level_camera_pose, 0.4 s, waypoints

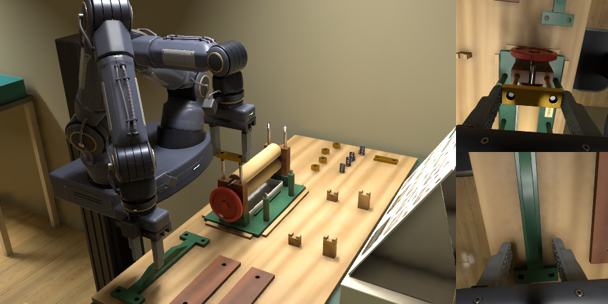R -196 624 842, 0 100 0, 84 0 -54, 49. L -14 480 1034, 0 100 0, -84 0 54, 70. Base. Camera 691, -2 42 91, 100 5 0
R451656460500600500584500446049 L496620509500600500416500554070 B500500500

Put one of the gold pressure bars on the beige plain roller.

L496621509499600500416500554056
